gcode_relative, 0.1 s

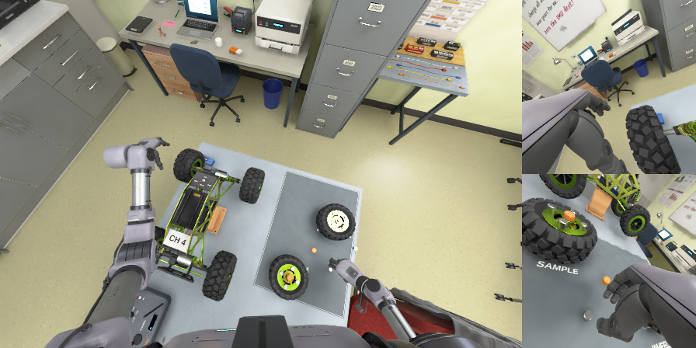R 77 -361 817, 0 0 -100, 77 64 0, 33, tips 14 23 124, 23 71 125, 5 71 125, -11 40 66, -27 38 59. L 592 424 1073, 0 0 -100, -100 0 0, 96, tips 15 12 123, 26 -105 124, 5 -106 125, -16 -106 122, -40 -102 103. Base. Camera 216 -2 1773, 36 -1 -93, -4 -100 0

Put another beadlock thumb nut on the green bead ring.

T1 G91 G1 X-0.7 Y0.5 Z0.2
